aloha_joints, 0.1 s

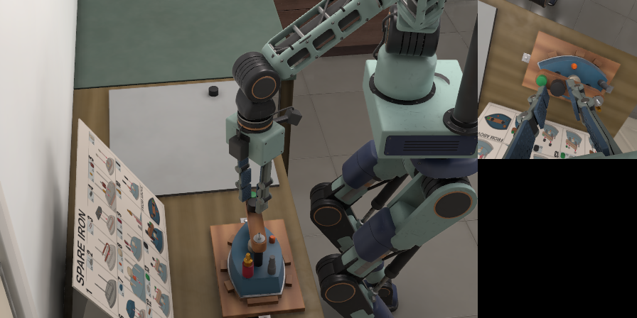R joints -81 35 -49 99 31 60 158, 377 357 947, 0 1 -100, -69 73 1, 33. Torso joints 321. Base. Camera 419 1419 1988, -1 -75 -66, -100 1 1
[-1.420, 0.615, -0.854, 1.725, 0.538, 1.045, 2.760, 0.24, 0.321, 0.000, 0.000, 0.000]

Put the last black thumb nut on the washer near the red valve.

[-1.426, 0.604, -0.862, 1.717, 0.527, 1.061, 2.769, 0.24, 0.321, 0.000, 0.000, 0.000]
